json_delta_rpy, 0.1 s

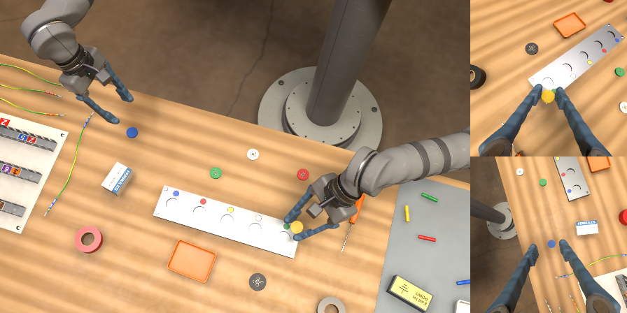R 673 -314 134, -5 37 -93, 99 13 0, 48. L 665 179 51, 47 -27 -84, -50 -87 0, 29. Camera 945 208 1147, -29 -21 -93, -55 83 -1

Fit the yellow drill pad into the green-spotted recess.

{"left": {"grip": 0.20}}
